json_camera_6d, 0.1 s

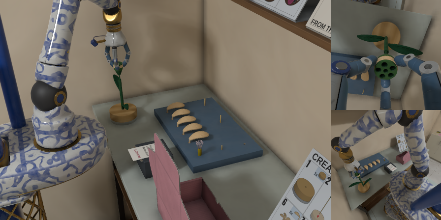R -196 -189 1783, 5 87 48, 3 -49 87, 32, tips 0 -24 146, 21 12 146, -21 11 146. Base. Camera 958, -4 -87 -49
{"arm": {"position": [-0.196, -0.189, 1.783], "rotation": [-0.998, 0.030, 0.054, 0.032, -0.486, 0.873], "gripper": 0.032, "thumb": [0.000, -0.024, 0.146], "index": [0.021, 0.012, 0.146], "middle": [-0.021, 0.011, 0.146]}, "base": [0.000, 0.000, 0.000]}

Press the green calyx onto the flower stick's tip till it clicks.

{"arm": {"position": [-0.196, -0.183, 1.786], "rotation": [-0.998, 0.031, 0.054, 0.032, -0.487, 0.873], "gripper": 0.018, "thumb": [0.000, -0.004, 0.137], "index": [-0.004, -0.001, 0.132], "middle": [0.005, -0.004, 0.130]}, "base": [0.000, 0.000, 0.000]}
